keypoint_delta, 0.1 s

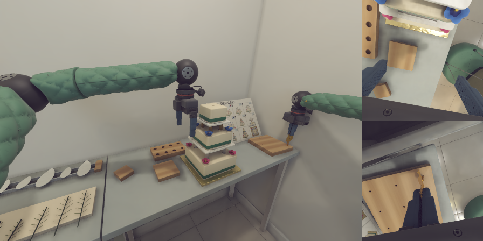R 659 355 729, -1 100 0, 34 0 -94, 2. L 16 215 498, 0 100 0, 42 0 -91, 110. Base. Head 4 20. Camera 467, 0 35 94, 100 0 0

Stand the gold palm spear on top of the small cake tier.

R501502499502501497499501506 L500501500 B500500500
